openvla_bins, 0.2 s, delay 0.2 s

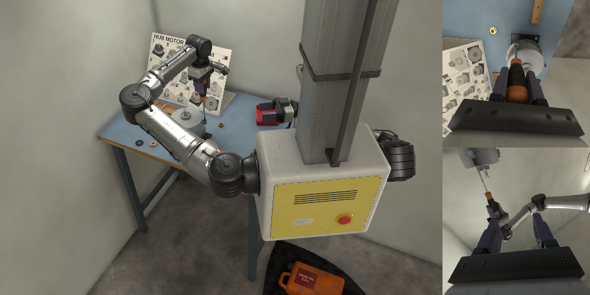R 160 -135 1445, -99 10 -4, 10 69 -72, 56. L -73 -233 1476, 4 72 69, -56 59 -58, 29. Base. Camera 1922, -4 -72 -69

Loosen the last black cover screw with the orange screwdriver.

128 128 128 128 128 128 151 128 127 129 124 65 67 62 128 128 128
